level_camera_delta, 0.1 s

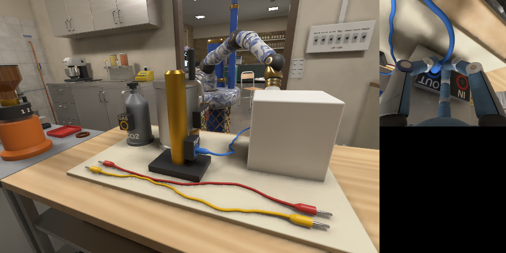R 304 245 657, -16 90 -41, 94 0 -35, 6, tips 0 -17 145, 6 5 141, -3 9 141. Base. Camera 1114, -1 34 94, 100 4 0

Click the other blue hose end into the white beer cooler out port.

R496501487499499500536t500539469i466479461m532475459 B500500500
